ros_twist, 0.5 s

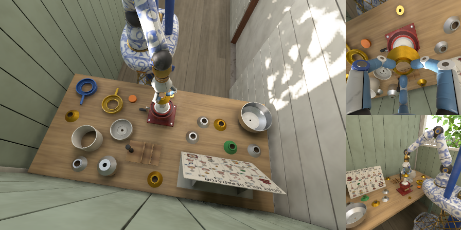R 410 197 249, 0 0 -100, 77 64 0, 35, tips 0 -26 132, 22 13 132, -22 13 132. Base. Camera 800 271 942, -39 0 -92, -16 99 6

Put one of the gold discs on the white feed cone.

twist: {linear: {x: -0.001, y: 0.000, z: -0.098}, angular: {x: 0.00, y: 0.00, z: 0.00}}
gripper: {position: 0.020}
thumb: {thumb_x: 0.000, thumb_y: 0.000, thumb_z: 0.000}
index: {index_x: -0.002, index_y: 0.000, index_z: -0.001}
middle: {middle_x: 0.000, middle_y: 0.000, middle_z: 0.000}
cmd_vel: {linear: {x: 0.000, y: 0.000}, angular: {z: 0.000}}
